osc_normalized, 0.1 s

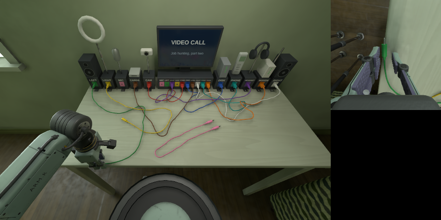R 436 253 28, -1 5 -100, 99 13 -1, 26. Base. Head 0 50. Camera 233 0 576, 65 0 -76, 0 -100 0

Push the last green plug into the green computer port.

[0.002, 0.003, -0.019, -0.009, -0.007, 0.000, 1.00, 0.000, 0.000, 0.000, 0.000, 0.000]
